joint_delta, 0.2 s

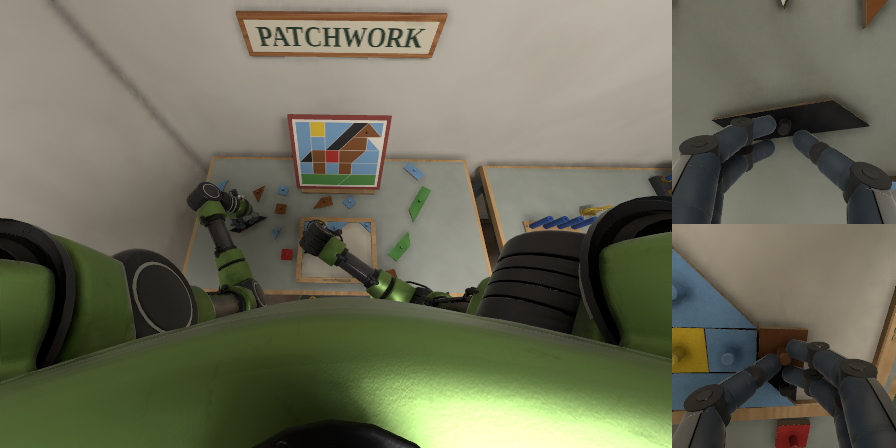R joints -54 -8 106 -24 -76 -131, 320 53 842, -12 -1 -99, -99 -11 12, 2, tips 0 -11 145, 12 11 148, -12 5 145. L joints 26 0 98 33 -103 84, 433 345 837, -3 12 -99, 23 -96 -13, 14, tips 0 16 145, 12 -16 146, -12 -15 146. Torso joints 695. Base. Head -2 69. Camera 88 -1 1674, 36 -1 -93, -4 -100 0

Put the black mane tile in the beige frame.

R498504489498506505498t500504499i500493498m500500500 L501499484498514490493t500497500i500503500m500504500 B500500500
